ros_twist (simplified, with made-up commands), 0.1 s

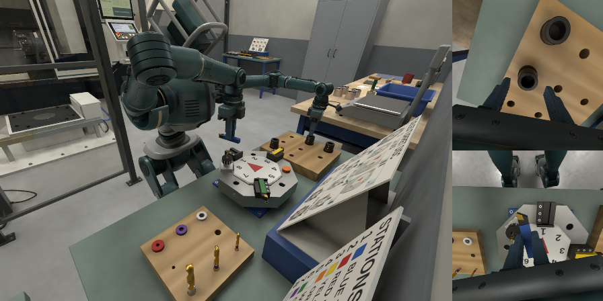R 291 -30 1006, 0 -1 -100, -12 99 -1, 15. L 471 435 918, 0 0 -100, 12 -99 0, 60. Base. Camera 687 -593 1350, -51 69 -51, 79 61 4

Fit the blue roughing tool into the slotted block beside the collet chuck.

right_twist: {linear: {x: -0.068, y: 0.126, z: -0.111}, angular: {x: -0.01, y: -0.02, z: -0.70}}
right_gripper: {position: 0.000}
left_twist: {linear: {x: 0.000, y: 0.000, z: 0.000}, angular: {x: 0.00, y: 0.00, z: 0.00}}
left_gripper: {position: 0.060}
cmd_vel: {linear: {x: 0.000, y: 0.000}, angular: {z: 0.00}}
